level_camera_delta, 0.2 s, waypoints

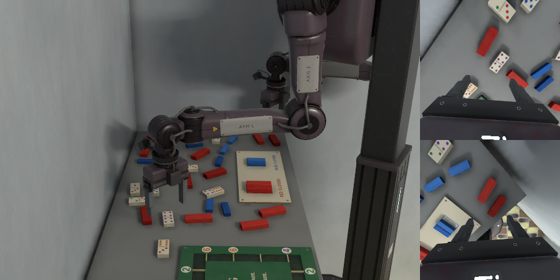R 225 720 1757, 0 100 0, 67 0 74, 75. L -110 737 1223, 0 100 0, 78 0 63, 90. Base. Camera 813, 0 41 91, 100 0 0

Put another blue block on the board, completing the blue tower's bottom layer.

R399534521500476500500 L500499500500500500500 B499500500
